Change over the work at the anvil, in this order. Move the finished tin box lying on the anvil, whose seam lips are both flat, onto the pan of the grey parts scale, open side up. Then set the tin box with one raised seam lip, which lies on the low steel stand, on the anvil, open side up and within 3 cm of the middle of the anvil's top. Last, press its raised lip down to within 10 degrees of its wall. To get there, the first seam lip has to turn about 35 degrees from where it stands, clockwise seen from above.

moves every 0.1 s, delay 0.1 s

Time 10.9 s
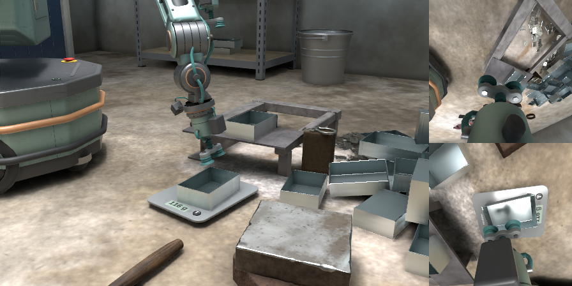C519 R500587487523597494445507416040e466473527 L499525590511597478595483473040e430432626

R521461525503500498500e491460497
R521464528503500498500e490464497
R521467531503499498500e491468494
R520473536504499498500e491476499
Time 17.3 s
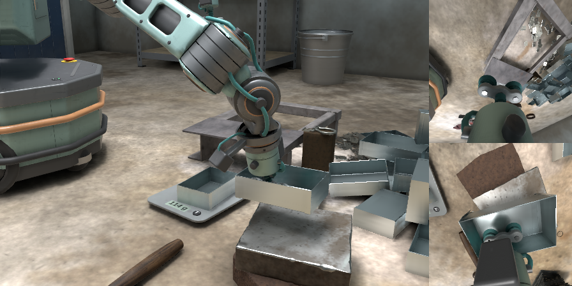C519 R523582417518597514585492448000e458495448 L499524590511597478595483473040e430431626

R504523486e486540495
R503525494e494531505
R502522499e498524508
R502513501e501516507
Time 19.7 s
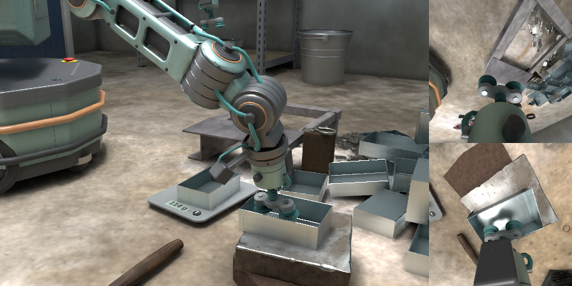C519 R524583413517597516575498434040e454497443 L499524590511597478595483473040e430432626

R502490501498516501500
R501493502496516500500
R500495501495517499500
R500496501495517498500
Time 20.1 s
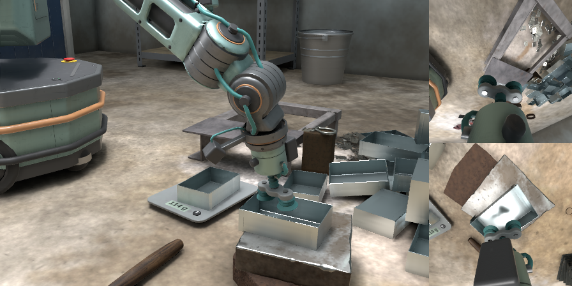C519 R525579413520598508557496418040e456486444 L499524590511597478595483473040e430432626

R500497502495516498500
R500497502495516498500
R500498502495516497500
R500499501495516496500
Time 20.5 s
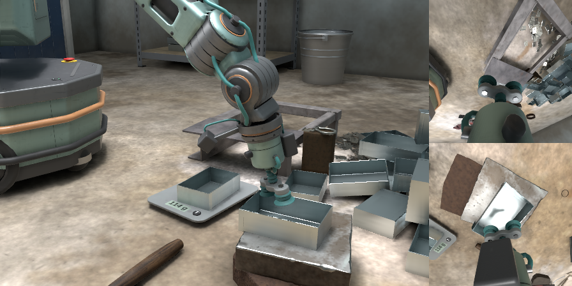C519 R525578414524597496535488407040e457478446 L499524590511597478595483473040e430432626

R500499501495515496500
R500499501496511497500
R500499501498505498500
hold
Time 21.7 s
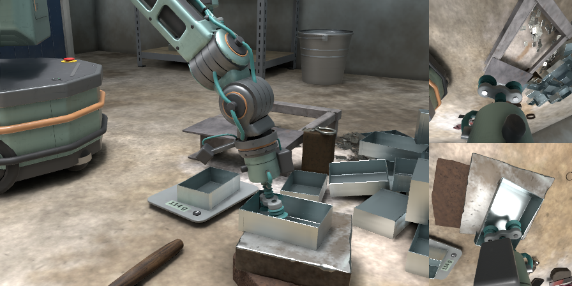C519 R524587417523597487517483403040e460481450 L499524590511597478595483473040e430432626

R499513504
R500512502500500500460
R500511501
R499510500
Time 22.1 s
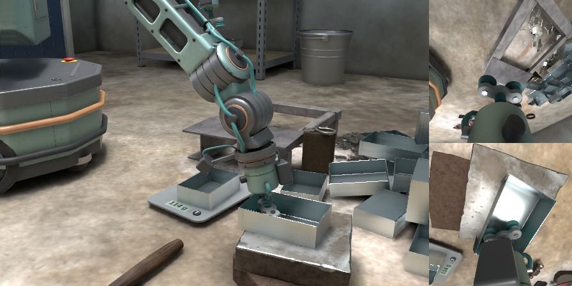C519 R523592418522597488518484403040e460486451 L499524590511597478595483473040e430432626

R499506500
hold
R499504500
R499502500
R497490501
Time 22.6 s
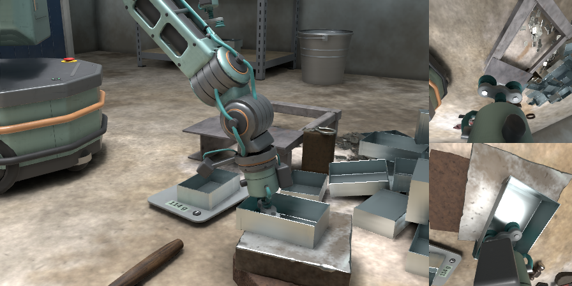C519 R523593418522597488518484403000e461488451 L499524590511597478595483473040e430432626

R496476501
R497465501
R496467502
R497479501
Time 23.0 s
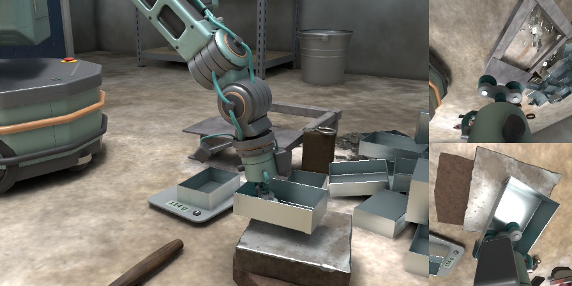C519 R522585419521597489518485403000e460479450 L499524590511597478595483473040e430432626

hold
hold
hold
R502499499497494494500e496496494
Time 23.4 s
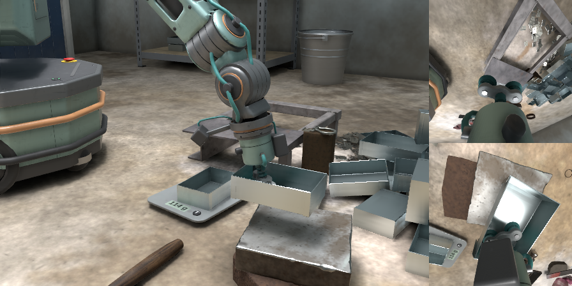C519 R521580419521597489518485403000e459473450 L499525590511597478595483473040e430432626

R502499498495487490500
R501499498494485489500
R502499498494485490500
R502499498493485490500
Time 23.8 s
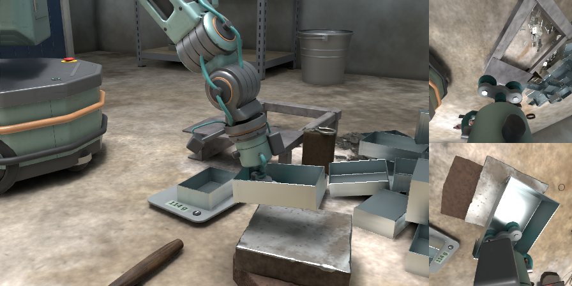C519 R522580418532594488531478408000e457471447 L499524590511597478595483473040e430432626

R501499498493485490500
R501498498493485489500
R502499498492485489500
R501499498491486490500
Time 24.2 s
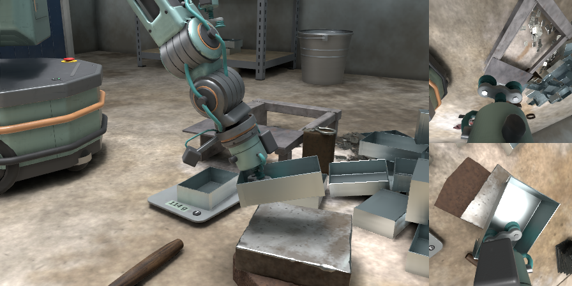C519 R522579418546588489548465420000e456470445 L499524590511597478595483473040e430432626

R501499498491487490500
R502499498491487489500
R502500498490487489500
R501499498490487489500e496506494
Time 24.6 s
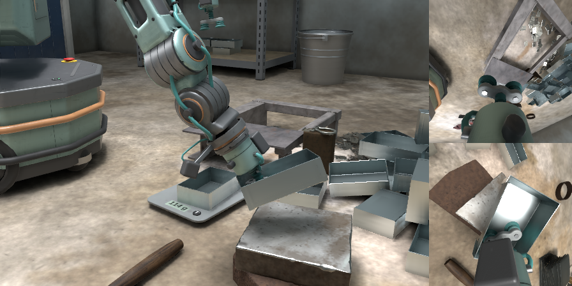C519 R523579417560579489557448436000e455471444 L499524590511597478595483473040e430432626

R501499499490487489500
R501499498489488489500
R501499498488489489500
R501498498488489489500
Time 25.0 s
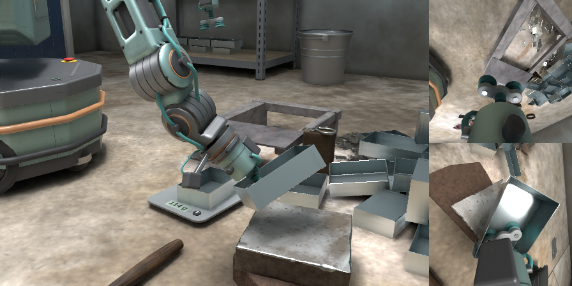C519 R524579416572569490559431458000e455474443 L499524590511597478595483473040e430432626

R502498498488489490500
R502498499488490490500
R501499499488490489500
R501499498487490489500
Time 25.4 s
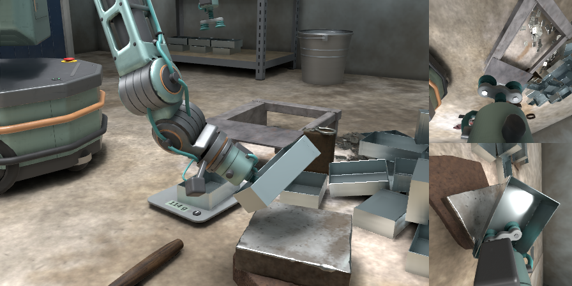C519 R524578415582557490554418481000e456479444 L499524590511597478595483473040e430432626

R501499498486491489500e500519498
R501498499486492489500
R501499498486492489500
R502499499486493489500
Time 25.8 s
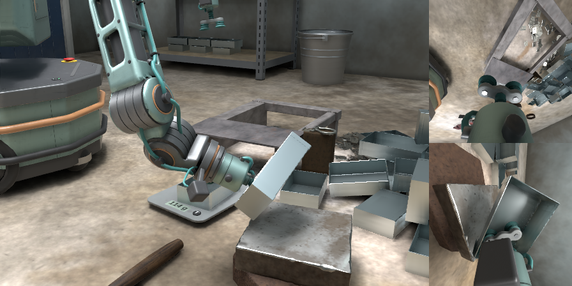C519 R525577414590542491543410506000e457486445 L499525590511597478595483473040e430432626

R501499498486493489500
R501499499486494489500
R501500499485494489500
R501500499485495490500
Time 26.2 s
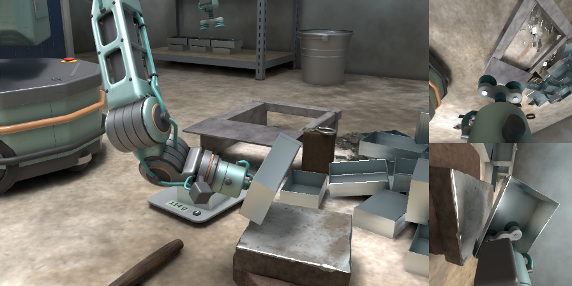C519 R525577414596527492528409530000e457495447 L499524590511597478595483473040e430432626

R501501498485496490500
R502501499485496489500
R501503499485497490500
R501507499488498492500e491524499
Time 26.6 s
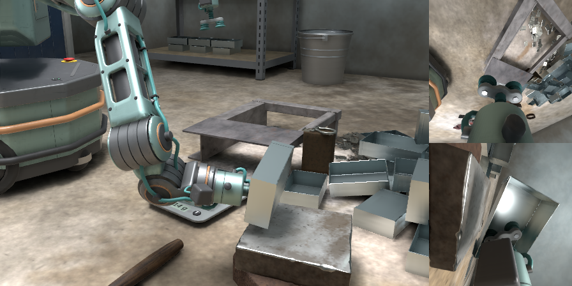C519 R526577413599511492513415552000e457505450 L499524590511597478595483473040e430432626

R501511499492498494500
R500513499496498496500
R500513500
R500509500
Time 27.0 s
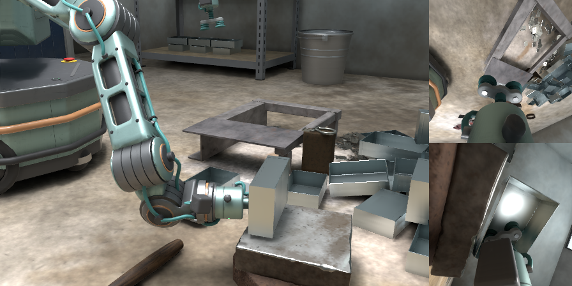C519 R526581413600501493505423563000e453514449 L499525590511597478595483473040e430432626

hold
hold
hold
R497516501505498498500
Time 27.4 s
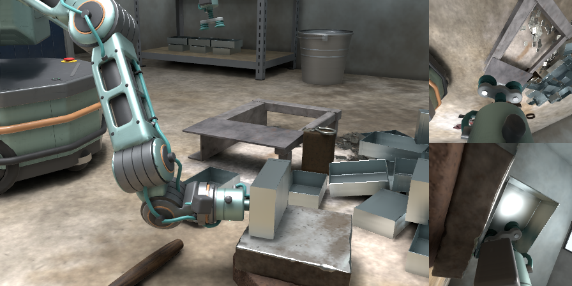C519 R527582413600502492506424565000e453515450 L499524590511597478595483473040e430432626

R495526502508498498500
R493535504510498498500
R491539505511498497500
R500509500499500500500
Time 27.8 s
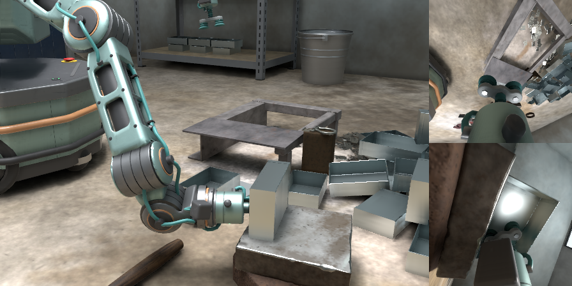C519 R526583412600499492504421562000e451518449 L499524590512597477594482473040e430431626

hold
R500507501498500499500 L501501499
hold
hold
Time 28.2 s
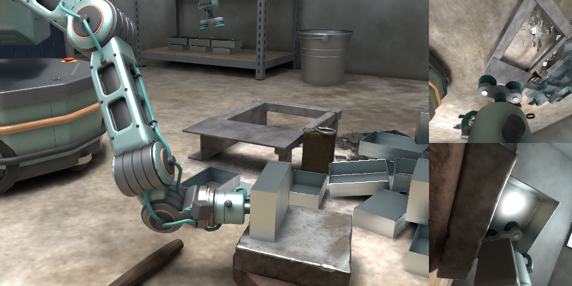C519 R527583412600500491506422563000e453516449 L499524590511597478595483473040e430432626

R499492503499497501500
R498478504499496502500
R499477503
hold
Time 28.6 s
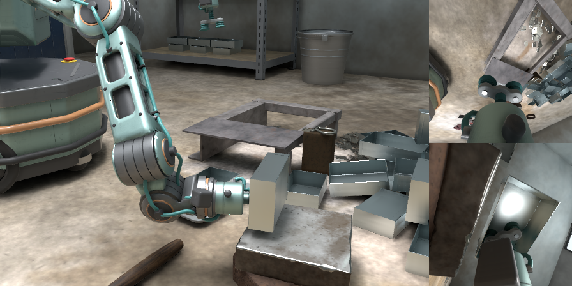C519 R526577413600502494506423564000e456511451 L499524590511597478595483473040e430432626

hold
R500499499501498500500
hold
R500499500501498500500
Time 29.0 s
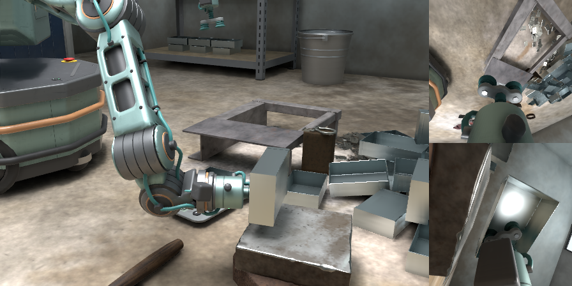C519 R526576413600503494506423564000e456509451 L499524590511597478595483473040e430432626

R500500500501498500500
R500500500501498500500
hold
R500500500502498501500
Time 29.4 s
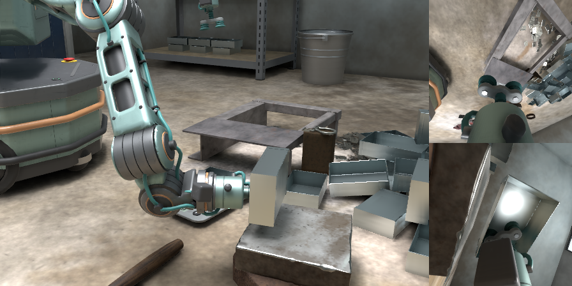C519 R526576413600503495505423563000e456509451 L499524590511597478595483473040e430432626

R500501500505498506500e500492496
R500502499509498511500
R500502499512498514500 L500500500
R499504499512498515500
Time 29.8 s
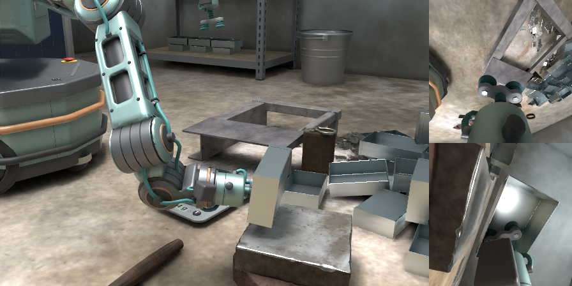C519 R526577413599514496514418556000e457506450 L499524590511597478595483473040e430431626

R500502499511499515500
R500502499511500515500
R499502499512501515500e502479497
R499502499512501515500
